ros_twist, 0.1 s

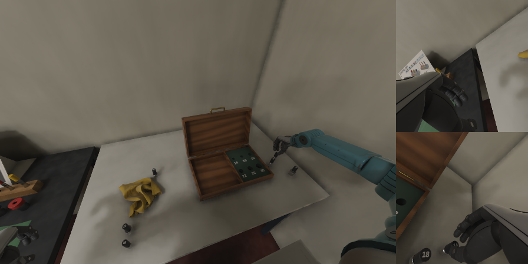R 469 -611 877, 0 0 -100, 94 -34 0, 17, tips 16 30 124, 24 62 126, 6 63 125. L 345 407 945, 8 4 -100, -92 -37 -9, 36, tips 15 -22 124, 24 -72 125, 6 -72 125. Base. Camera 128 -26 1440, 73 -23 -64, -31 -95 0

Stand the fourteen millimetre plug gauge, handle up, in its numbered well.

right_twist: {linear: {x: -0.001, y: 0.001, z: -0.059}, angular: {x: 0.00, y: 0.00, z: 0.00}}
right_gripper: {position: 0.010}
right_thumb: {thumb_x: 0.000, thumb_y: 0.000, thumb_z: 0.000}
right_index: {index_x: 0.000, index_y: -0.021, index_z: 0.000}
right_middle: {middle_x: 0.000, middle_y: 0.000, middle_z: 0.000}
left_twist: {linear: {x: 0.000, y: 0.000, z: 0.000}, angular: {x: 0.00, y: 0.00, z: 0.00}}
left_gripper: {position: 0.036}
left_thumb: {thumb_x: 0.000, thumb_y: 0.000, thumb_z: 0.000}
left_index: {index_x: 0.000, index_y: 0.000, index_z: 0.000}
left_middle: {middle_x: 0.000, middle_y: 0.000, middle_z: 0.000}
cmd_vel: {linear: {x: 0.000, y: 0.000}, angular: {z: 0.00}}
